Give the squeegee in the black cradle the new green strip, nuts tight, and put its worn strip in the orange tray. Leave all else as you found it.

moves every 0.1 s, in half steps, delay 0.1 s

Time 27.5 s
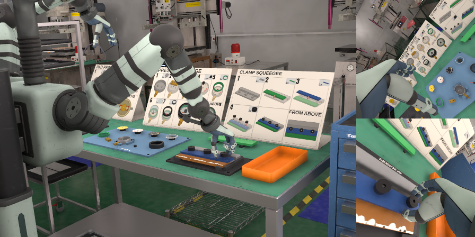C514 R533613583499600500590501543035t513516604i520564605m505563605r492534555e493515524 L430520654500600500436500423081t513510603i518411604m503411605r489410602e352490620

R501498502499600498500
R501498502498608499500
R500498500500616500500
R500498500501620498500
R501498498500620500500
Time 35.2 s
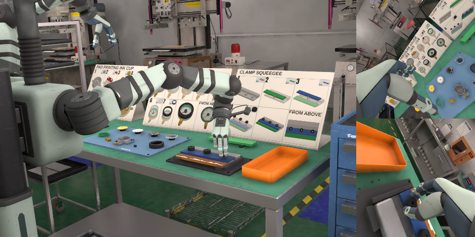C514 R534613583500600500474500404021t514521604i520555605m506556605r492536547e492543575 L429520654500600500436500423081t513510603i518411604m503411605r489410602e352490620

R498500499502528501500t499498500i500502500m500502500
R499500498502558501500t499494500i500507500m500507500r500499502
R497498497501588498500i500508501r500499504
R495498496500606500500i500505501m500504500r500499504
R495498496500612500500i500501500r500499505
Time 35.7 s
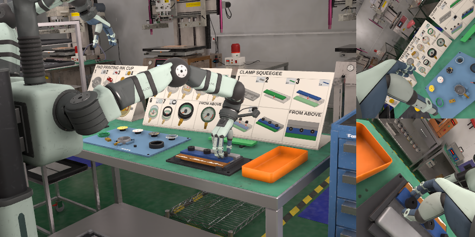C514 R534613583501600500430500429034t513516604i520563605m506563605r492535550e497540565 L430520654500600500436500423081t513510603i518411604m503411605r489410602e352490620

R497498495500616500500r500499504
R497500497500616500500
R494500498501618498500r500500502
R494498498501616498500t499500500
R494498498500614500500
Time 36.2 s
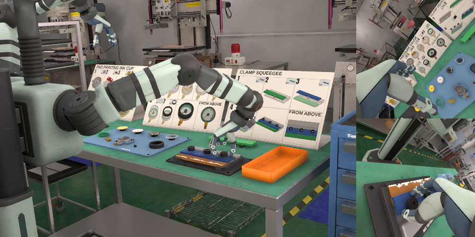C514 R533613582500600499404500529035t513515604i520562605m506563606r492534555e504536544 L430520654500600500436500423081t513510603i518411604m503411605r489410602e352490620

R494498500502616501500
R496498501500616500500
R496498501500616500500
R495498503501616498500e475476425
R495498503501618498500
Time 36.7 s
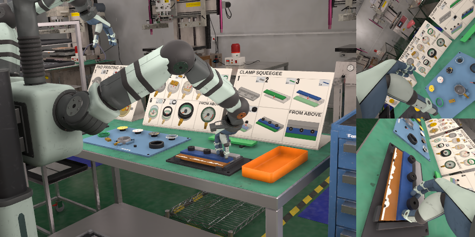C514 R533613582499600500481500598035t512515604i520562605m506563606r492534555e500525520 L430520654500600500436500423081t513510603i518411604m503411605r489410602e352490620

R498498501498618499500
R499498502498616499500
R499496504499612498500
R499496502501604498500
R499496502501598498500
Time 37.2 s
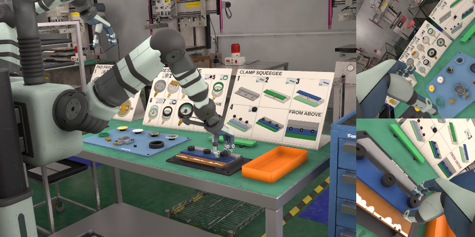C514 R532613583499600499576501565035t512515604i520562605m506563606r492534555e494517517 L430520654500600500436500423081t513510603i518411604m503411605r489410602e352490620

R499498502501598498500
R499498504501600498500
R501498502500606500500
R502498501500614500500
R500498500498616499500
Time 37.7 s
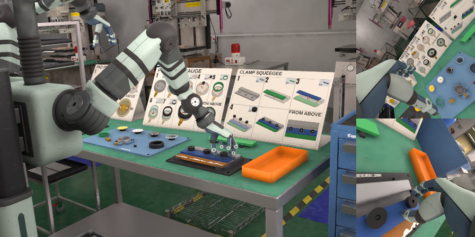C514 R533613583500600500597500477035t512515604i520562605m506563606r492534555e489513548 L429520654500600500436500423081t513510603i518411604m503411605r489410602e352490620

R500498500498618499500
R501498498500618500500e488562588
R499498498500618500500e480568588
R499498498500608500500
R498498499500598500500e490592566
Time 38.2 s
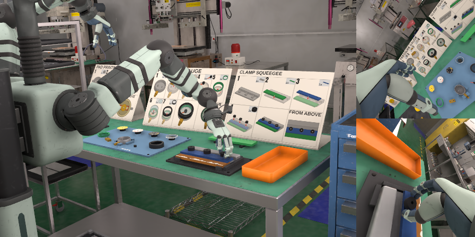C514 R534613583500600500524499403035t512515604i520562605m506563606r492534555e485527572 L429520654500600500436500423081t513510603i518411604m503411605r489410602e352490620

R500500500502596499500e489586553
R499498502502600499500e503576528
R497498497502608501500e526562497
R495498495501614502500e548536462
R496498493501602502500e550510448
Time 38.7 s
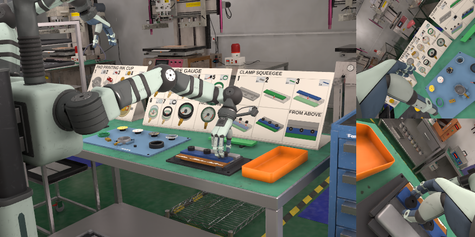C514 R534613583502600500434501425035t512515604i520562605m506563606r492534555e486547582 L429520655500600500436500423081t513510603i518411604m503411605r489410602e352490620

R496496493501560502500
hold
R496498499500502500500
hold
hold
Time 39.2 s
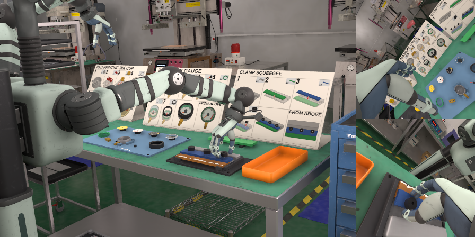C514 R534613582501600499411500455035t512515604i520562605m506563606r492534555e493548575 L429520654500600500436500423081t513510603i518411604m503411605r489410602e352490620

Rt500503500i500499500m499497500e504494495
Rt500505500i500496500m499494500
Rt500505500
R496498499500498500500t500505500i500496500m500494500
Rt500504500i500496500
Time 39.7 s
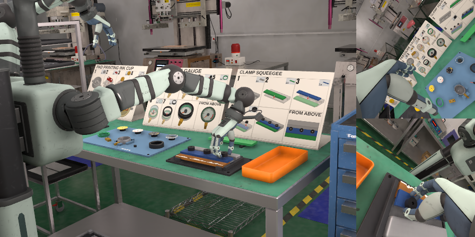C514 R534613582500600500411500454026t512520604i520559605m505558606r492534555e493546574 L429520654500600500436500423081t513510603i518411604m503411605r489410602e352490620

R498498499500496500500t500502500i500498500m500499500
R498498499500486500500t500506499m500497499r500500499
R496498499500468500500t501510497i500497499m500494497r500500497
R496498499501432498500t501512497m500493497
R498498501501400498500t500506498i500500499m500496498r500500498
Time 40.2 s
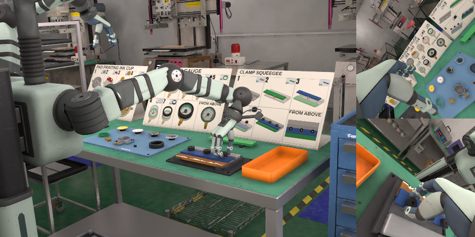C514 R534613582500600500421500439019t514523604i520555605m505555605r492534554e491545575 L430520654500600500436500423081t513510603i518411604m503411605r489410602e352490620

R496496501500386500500t499507498i500499500r500500498
R496496499500384500500t498509497i499498499m500495498r500500498
R498496499500384500500t498511497i499496499m500494498r500500498
R498496501500382500500t498512496i499496499m500493497r500500498
R496496501501384498500t498514496i500495499m500492497r500500498e443432495
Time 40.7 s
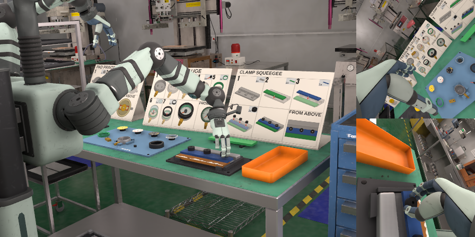C514 R534613583500600500516500401019t514524604i519555604m505556605r492534550e478528581 L429520654500600500436500423081t513510603i518411604m503411605r489410602e352490620

R496496501501384498500t498515496r500500498
R496496499501384498500i499493499m500490497r500501498
R496498499500384500500t498515495
R496498499500382500500
R494498498502384501500
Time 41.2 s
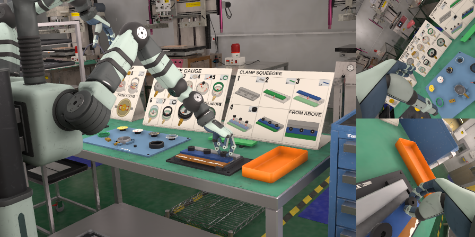C514 R534613583500600500595500468018t514525604i520555605m505556605r492535548e467512576 L429520654500600500436500423081t513510603i518411604m503411605r489410602e352490620

R494498498502388501500r499501499
R497500497502394501500t498513496
R497500497502398501500
R497500497500398500500
R497500497500396500500t499512496i500495498
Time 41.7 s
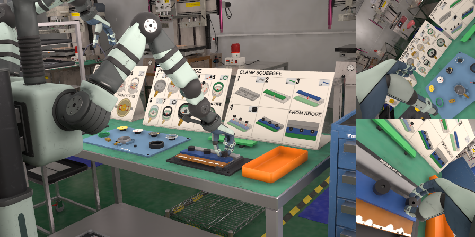C514 R533613583500600500579500562018t513524604i519555605m505556606r491536547e478506556 L429520654500600500436500423081t513510603i518411604m503411605r489410602e352490620

R497500497501388502500m500490496
R497500497501382502500
R497500497500382500500t500515496
R497498497501384498500t500516495
R496498499500382500500t501516495i499496499
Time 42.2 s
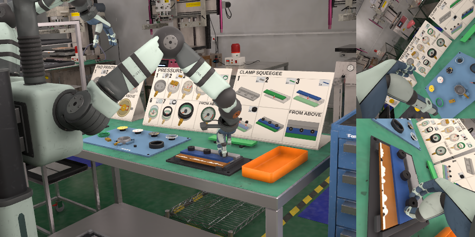C514 R533613583500600500485500599018t512523604i520554604m506555605r491536547e494516542 L430520654500600500436500423081t513510603i518411604m503411605r489410602e352490620

R496498499500382500500m499490496
R496500499500386500500
R498500499500388500500e538608498
R499498498498388499500
R498498499498386499500
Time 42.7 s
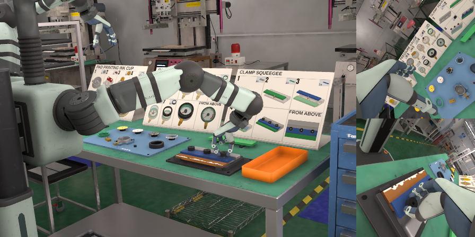C514 R533613583500600500406500533018t513523604i520554604m505555605r491536547e506541541 L430520654500600500436500423081t513510603i518411604m503411605r489410602e352490620

R498498501500386500500e492530560
R496498501499384502500e477496575
R495498503498382499500e464472585
R495496503498396499500e461472580
R496496501498432499500
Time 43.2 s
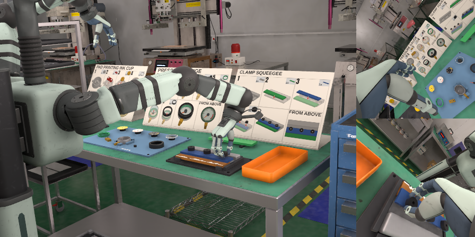C514 R534613583500600501426501433018t514524604i520554604m505555605r491536547e503546557 L430520654500600500436500423081t513510603i518411604m503411605r489410602e352490620

R496496499500460500500t497516495m500491497
R496496499500470500500
R494498498500472500500t496512497i500497499m500493498
R494496500500472500500t497510497
R494496500500472500500t498513496e490506522
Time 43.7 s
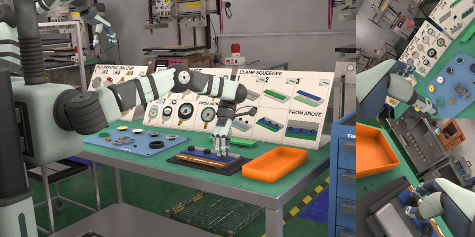C514 R534613583500600500455500411019t513523604i520554604m505555605r491536547e498545565 L430520654500600500436500423081t513510603i518411604m503411605r489410602e352490620

R494500500498474499500t498515496i499496499m500492497e479498531
R494498500500476500500t498517495i499495499m500491496e466490547
R494496500501484498500
hold
Rt497515495
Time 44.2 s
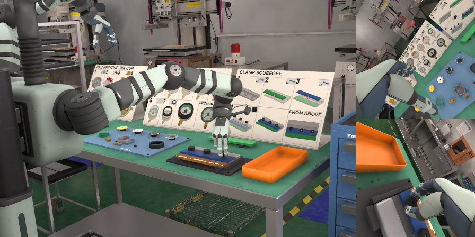C514 R534613583500600500474500403018t513524604i520554605m505555605r491536547e493544573 L430520654500600500436500423081t513510603i518411604m503411605r489410602e352490620

hold
Rt498511497i499496499m500493498
Rt499504499i500499499m500498499e495496505
Rt500499500i500501500m500501500
hold
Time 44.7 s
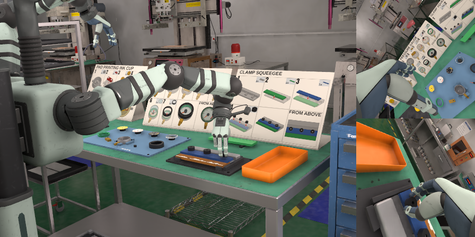C514 R534613583500600500474500403020t514523604i520555605m505556605r491536547e492544574 L430520654500600500436500423081t513510603i518411604m503411605r489410602e352490620

R496498499502506501500i500501500m500501500e498492501
R498498499502518499500t499499500i500501500e505488491
R498498499501532498500t499497500i500503500m500503500
R497500497500562500500t499494500i500506500m500506499r500499502
R497500495500592500500r501498505
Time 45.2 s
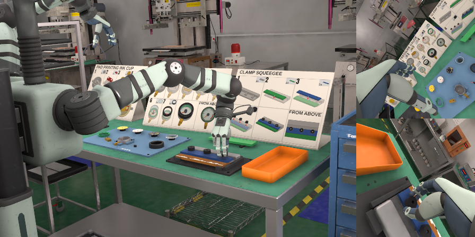C514 R534613583501600500457501410025t513520604i521558605m505559606r491536547e493541572 L429520654500600500436500423081t513510603i518411604m503411605r489410602e352490620

R497498495500608500500m500503500r501498506
R497498495500614500500i499501500r500499505
R495498496500616500500r500500504
R495498496501616498500m500499500
R494498498501614498500
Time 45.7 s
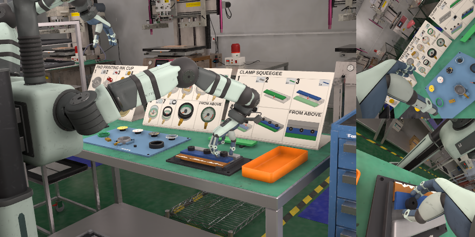C514 R533613583500600500400500491034t513516604i520562605m505563605r492534554e503539552 L430520654500600500436500423081t513510603i518411604m503411605r489410602e352490620

R494498498500614500500
R496498501502616501500
R496498501502618501500
R494498500500618500500
R494500500500616500500
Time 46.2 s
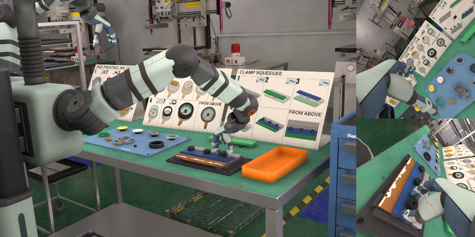C514 R533613582499600500446500584034t513516604i520562605m505563605r492534555e502528527 L430520654500600500436500423081t513510603i518411604m503411605r489410602e352490620

R495500503500616500500e474476430
R497498503498616499500
R498498501498614499500
R499498502499616498500
R499496502499610498500e489468555
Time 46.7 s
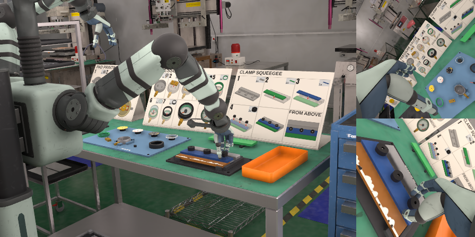C514 R532613583499600500548501588034t513516604i520562605m505563605r492534555e495520513 L430520654500600500436500423081t513510603i518411604m503411605r489410602e352490620

R499496502501604498500
R501496502501598498500
R501496502501598498500
R499496502501598498500
R499498502498606499500
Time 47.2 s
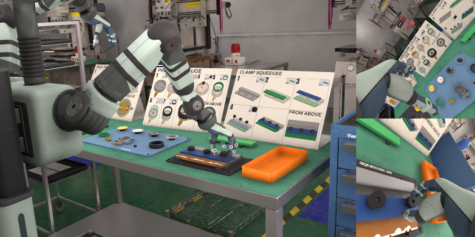C514 R533612583500600500599500512034t513516604i520562605m505563605r492534555e491512536 L430520654500600500436500423081t513510603i518411604m503411605r489410602e352490620

R501498502500616500500
R499498502500618500500
R501500498500618500500
R499500498500618500500e487564592
R499500498500614500500e477568591
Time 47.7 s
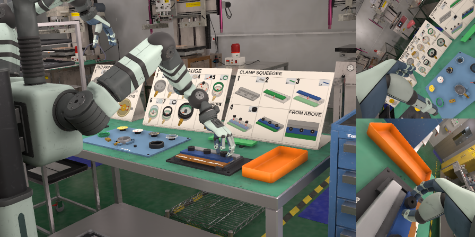C514 R534613583500600500559500419034t513516604i520562605m505563605r492534555e487520564 L429520654500600500436500423081t513510603i518411604m503411605r489410602e352490620

R501496498498606499500
R499498498500598500500e490592564
R498500501504598499500e495584546
R498498501502602499500e509574519
R497498497502608501500e530554490
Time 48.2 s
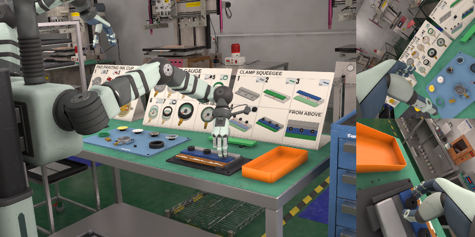C514 R534613583502600500465501406034t513516604i520562605m505563605r492534555e484541582 L429520655500600500436500423081t513510603i518411604m503411605r489410602e352490620

R495498495501614502500e550528456
R496498493501594502500e547508449
R498496493501550502500
hold
hold
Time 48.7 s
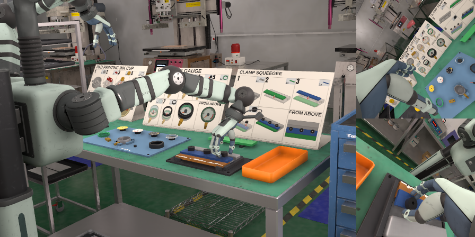C514 R534613582501600499411500454034t513516604i520562605m505563605r492534555e492547575 L430520654500600500436500423081t513510603i518411604m503411605r489410602e352490620

R496498501500500500500
hold
hold
Rt500503500i500498500m500497500
Rt500505500i500496500m500495500e501492496
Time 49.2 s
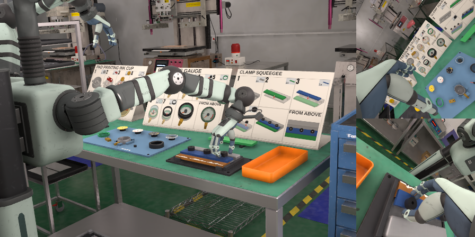C514 R534613582500600499411500455033t513516604i520562605m505563605r492534555e493547575 L430520654500600500436500423081t513510603i518411604m503411605r489410602e352490620

R496498499500498500500m500495500
Rt500504500i500496500m500495500
Rt500504500i500497500m500496500
R496498499500496500500t500499500i500496500
R496498499500484500500t500503499i500501500m500498499
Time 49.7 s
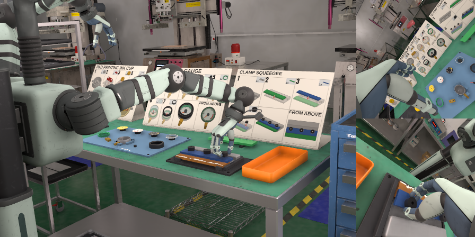C514 R534613583500600499411500454022t513521605i520557605m505556606r492534555e493546574 L430520654500600500436500423081t513510603i518411604m503411605r489410602e352490620

R498498499500468500500t501511497i500498499m500495498r500500498
R498498499501434498500t501518495i499495498m500493497
R498498499501402498500t501517495i499494498m500492496r500500497
R496498499500386500500i499494499m500491496
R496498499500384500500r500500498
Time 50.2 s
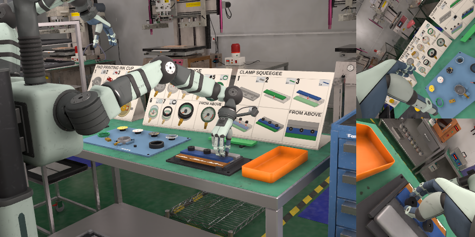C514 R534613583501600500452500412018t514524604i519555604m505555605r492534552e486539579 L430520655500600500436500423081t513510603i518411604m503411605r489410602e352490620

R498496499500384500500t499514496i500495499m500492497r500500498
R498498499500384500500t499516495m500491497r500500498
R498498501501384498500r500500498
R498498501501382498500t499516495r500501498
R496498501500382500500r500501498
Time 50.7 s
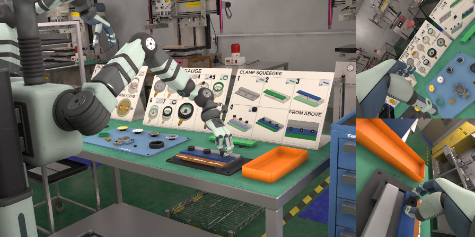C514 R534613583501600500556500417018t514524604i520555604m505555605r492534549e472520580 L429520654500600500436500423081t513510603i518411604m503411605r489410602e352490620

R496498501500384500500
R496498501500382500500e496460462
R496500499502384501500t498514495i499493498r500501499
R496500499502390501500
R496500499502396501500
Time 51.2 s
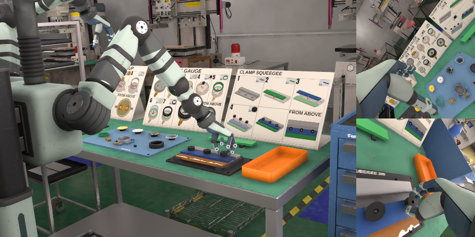C514 R533613583500600500599500510018t513525604i520555605m505556605r492535547e468508570 L429520654500600500436500423081t513510603i518411604m503411605r489410602e352490620

R496500499502398501500
R496500499502398501500
R496500499500394500500
R496500499500388500500
R496500499500384500500t502515496i499495499
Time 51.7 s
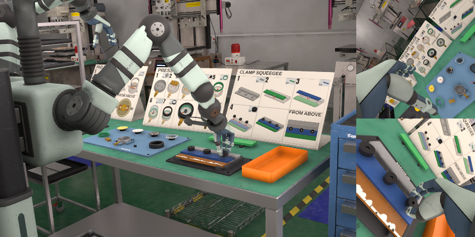C514 R533612583500600500548500587018t511524603i520554604m505556605r492536547e484508547 L430520654500600500436500423081t513510603i518411604m503411605r489410602e352490620

R496500499500382500500
R496500499500382500500
R496500499500382500500
R496500499499384502500
R496500499499390502500t503517495
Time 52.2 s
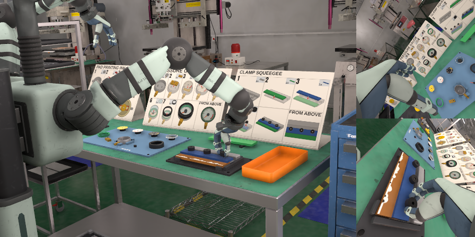C514 R533612583500600500444500583018t511523604i520553604m505555605r492536547e499524541 L430520654500600500436500423081t513510603i518411604m503411605r489410602e352490620

R497502497500392500500e535602500
R499500498501390498500
R499500498498386499500t502516495i499497499m500492497
R498500499498386499500e493540560
R498500501498384501500e478502577
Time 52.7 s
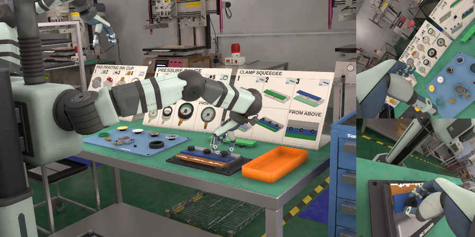C514 R533612583500600501400500493018t512523604i520554604m505555605r492536547e507548544 L429520654500600500436500423081t513510603i518411604m503411605r489410602e352490620

R495500503498384499500e466478584
R496498501498394499500e461474579
R496498501500428500500
R496498499500458500500t502517495i499495499e483496533
R498498499500470500500
